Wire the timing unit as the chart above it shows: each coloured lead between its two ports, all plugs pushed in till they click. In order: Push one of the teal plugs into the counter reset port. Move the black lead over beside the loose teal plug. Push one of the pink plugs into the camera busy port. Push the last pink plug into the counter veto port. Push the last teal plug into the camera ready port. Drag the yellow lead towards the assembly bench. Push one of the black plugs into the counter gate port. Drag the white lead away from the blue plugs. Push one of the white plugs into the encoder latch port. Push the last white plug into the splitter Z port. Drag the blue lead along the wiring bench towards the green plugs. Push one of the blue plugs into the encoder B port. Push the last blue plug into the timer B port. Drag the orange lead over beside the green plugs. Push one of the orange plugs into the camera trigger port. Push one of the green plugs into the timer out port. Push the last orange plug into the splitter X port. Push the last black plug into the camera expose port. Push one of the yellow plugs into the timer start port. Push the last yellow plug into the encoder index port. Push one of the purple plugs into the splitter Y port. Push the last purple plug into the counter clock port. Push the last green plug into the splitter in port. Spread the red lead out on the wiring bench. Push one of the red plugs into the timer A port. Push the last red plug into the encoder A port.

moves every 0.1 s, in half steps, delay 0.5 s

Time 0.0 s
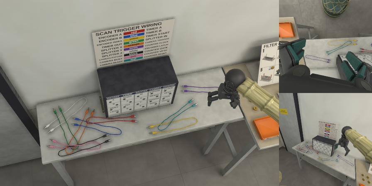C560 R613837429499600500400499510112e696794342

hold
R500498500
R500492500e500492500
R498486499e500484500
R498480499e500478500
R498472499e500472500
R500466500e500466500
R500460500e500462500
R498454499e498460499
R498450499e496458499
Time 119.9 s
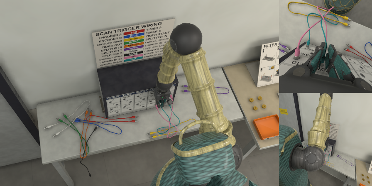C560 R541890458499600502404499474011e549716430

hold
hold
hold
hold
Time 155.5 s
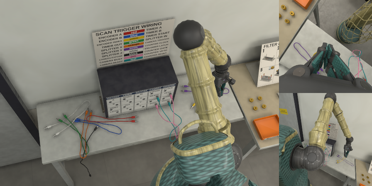C560 R627878466513597479416499446003e559725444

R579590516e598574549
R571588513e588574541
R549572511e564560530
R524552505502498499515e540544519
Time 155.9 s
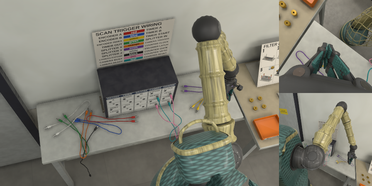C560 R643898470513597478416499446003e575737458

R506526500e520522508
R499506498502500501500e508506502
Re504500499
R495494496
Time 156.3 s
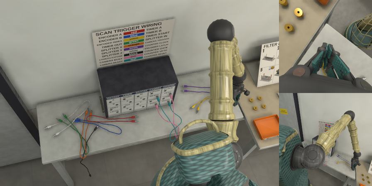C560 R660918473513597478416499446003e596754470

R497488497
R498480499
R500464500
R504452501500500500508
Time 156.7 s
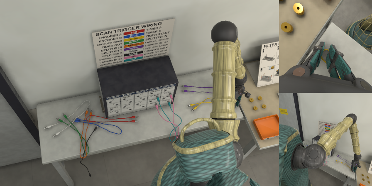C560 R662923474513597479416499446018e601759472

R502452501
R498458499
R497476497
hold
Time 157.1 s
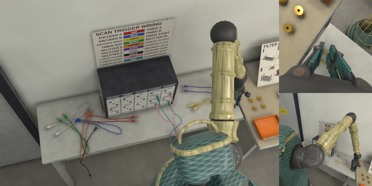C560 R661918473513597480416500446018e600756471

R502500501
hold
hold
hold
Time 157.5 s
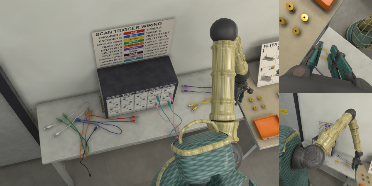C560 R662910474513597480416500446026e598750468

R499496498
R499498498
hold
R498498499
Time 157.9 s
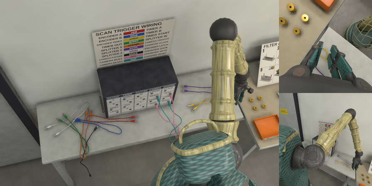C560 R662910474513597480416500446026e597750468

hold
hold
R494478498e481488494
R483454495
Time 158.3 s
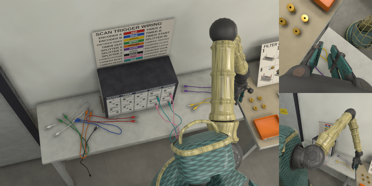C560 R662910474513597480416500446026e597749468

R454438488
R431436481
R450458487e465460472
R481486494e517476486
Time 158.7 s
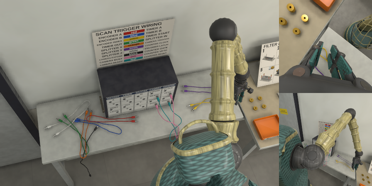C560 R661908474513597480416500446026e595748467

Re540484493
Re542484492
Re541484489
Re539484489
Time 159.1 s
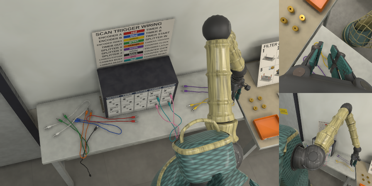C560 R650896471513597480416500446026e585737460

Re539486489
R495494494e540488491
Re540492493
Re540494493
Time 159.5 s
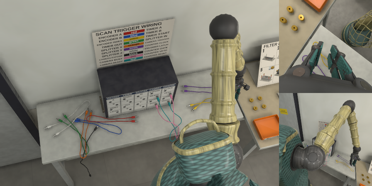C560 R651897472512597480416499446026e594734458

Re540494491
Re538492491
Re535492490
R497496497501500498500e535492488
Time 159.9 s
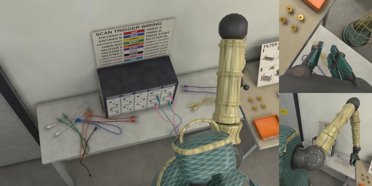C560 R650896471513597480416500446026e602730455

Re535494488
Re536496490
Re538498491
Re539496489
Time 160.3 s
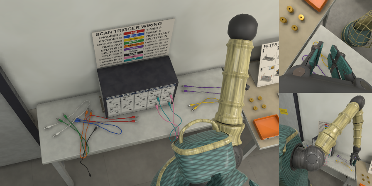C560 R651897472512597480416499446026e608729454

Re540498487
Re538498486
Re538498486
Re540498487
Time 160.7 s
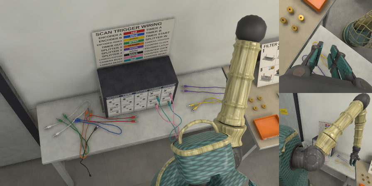C560 R650896471513597480416500446026e618727451

Re542500486
Re545502484
Re545502484
Re545504482
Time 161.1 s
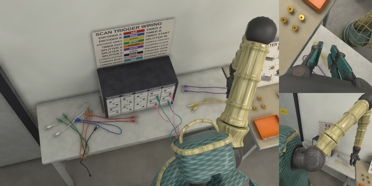C560 R651897471513597480416500446026e627727448

Re548506481
Re550506482
Re552508480
R500498500e553510478
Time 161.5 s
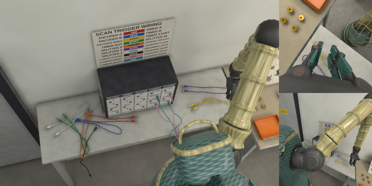C560 R651896471513597480416500446026e636727444

R502500501e555514477
R500498500501500498508e555516477
R463488491500504500500e522500484
R416472481502510501500e475476494
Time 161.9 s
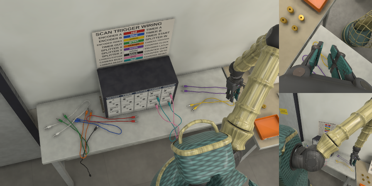C560 R650896471513597480416500446026e645728441

R387466474504516501500e448464501
R377468471504518501500e439466507
R376474468504520501500e438474510
R376476468506522502500e440480511
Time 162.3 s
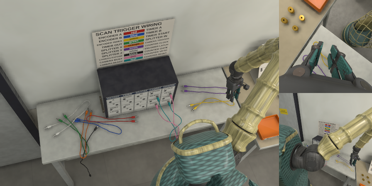C560 R648895471512597479415499447034e657730435

R377480471505524504500
R378484473503524503500
R382490477503524503500
R385494480505524504500e420486509
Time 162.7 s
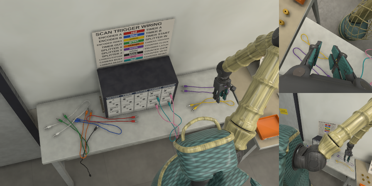C560 R626890466510598481410500457034e646723436

R386494478505524504500e417486506
R380490474505524504500e405486502
R377490471505524504500
R375494470505524504500
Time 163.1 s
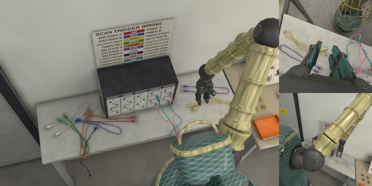C560 R599885459506598483404502473034e628717438

R378498473503524503500
R382500476504524501500
R380502476506524502500
R377502473506524502500
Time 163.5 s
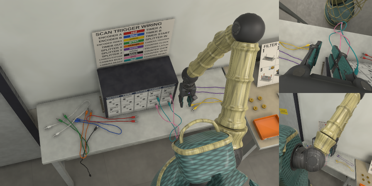C560 R573884455502599486400501491034e606713440

R377504473506524502500
R378508475506524502500e403512468
R380512476504524501500e404516466
R380514474504524501500e399518461
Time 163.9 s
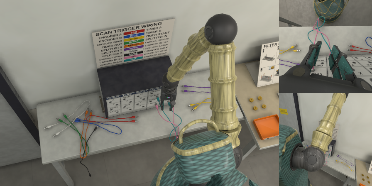C560 R547883449500599490400501510034e580712437

R380516474504524501500
R378518473504524499500
R380522476504522499500
R382526476504522499500
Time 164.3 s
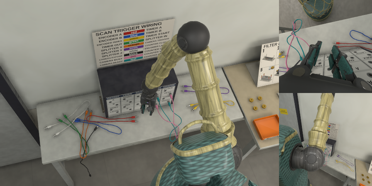C560 R520885443499600494404501528034e555713429

R382530475504522499500
R382532475504522499500
R387538474504518501500
R391546475504514501500e433560473
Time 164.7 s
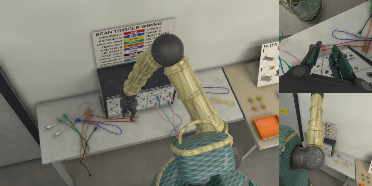C560 R490889437500600498411501546034e526719415

R400558480e446570505
R413568484e454576520
R439568488e466568523
R469558493501500502500e476554518
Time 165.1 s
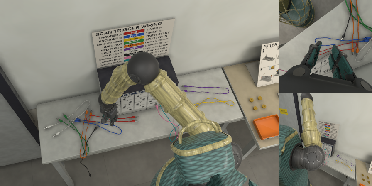C560 R468895432501600500419501559034e510727405

R490536497e486532510
R498514499
R499502502
hold
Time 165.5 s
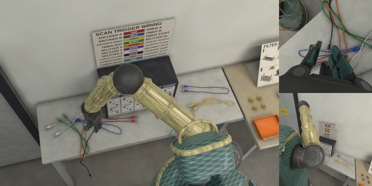C560 R447908427502600501422501563034e497742403

hold
hold
hold
R502500501
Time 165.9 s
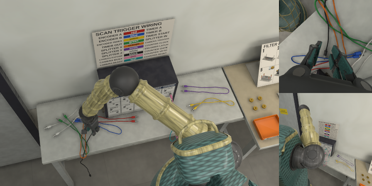C560 R444915427501600501422500563034e493750406

R504502501
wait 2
R494518500500492500491
R489534501500482500500
R494540500
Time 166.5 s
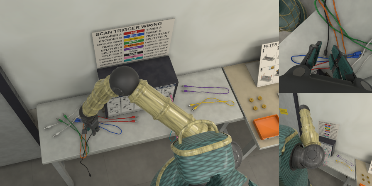C560 R445915427501600501422500563034e493750406

R498532501500496500500
R501524498
R501516498
R500510500
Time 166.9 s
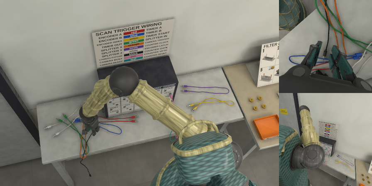C560 R444919427501600501418500557025e492754407

R500506500500500500475
hold
hold
hold
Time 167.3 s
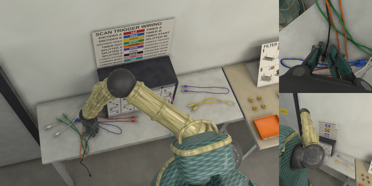C560 R443925427501600501417500556025e490758408

R501504496
R497502491e500500500
R492498485
R489492482e501496498
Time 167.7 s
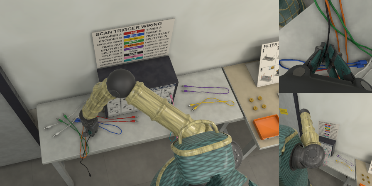C560 R443925427501600501417500556011e490759408

R486484479e507490504
R489470482e513480506
R491460487e515470500
R495468494e513476500
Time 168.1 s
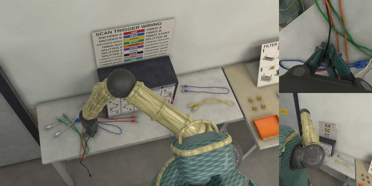C560 R443925426501600501417500556011e489759408

R499486498e506490500
Re501500502
hold
hold
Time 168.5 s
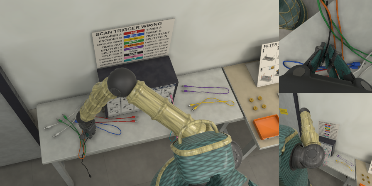C560 R440919422501600502417500556011e492755408

hold
hold
hold
hold
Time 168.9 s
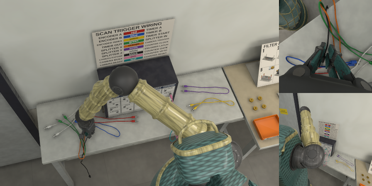C560 R440918422501600501417500556011e492753408

hold
hold
hold
hold
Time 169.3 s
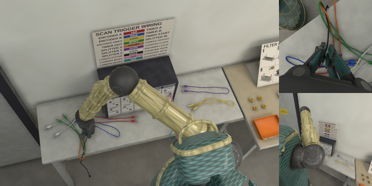C560 R440918422501600501417500556011e492753408

hold
hold
hold
hold
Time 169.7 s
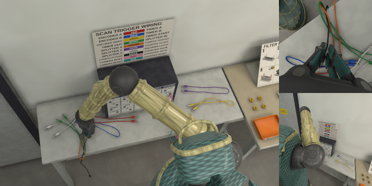C560 R440918422501600501417500556011e492753408

hold
hold
R491500487489500507500
R483498474479500514500
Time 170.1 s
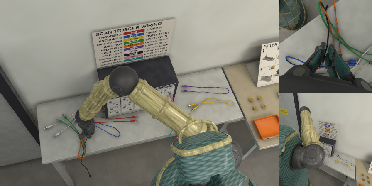C560 R440918422501600501417500556011e492753408

R476494463474500517500
R471484458476500516500
R476458461486498510500
R485432468e527458502
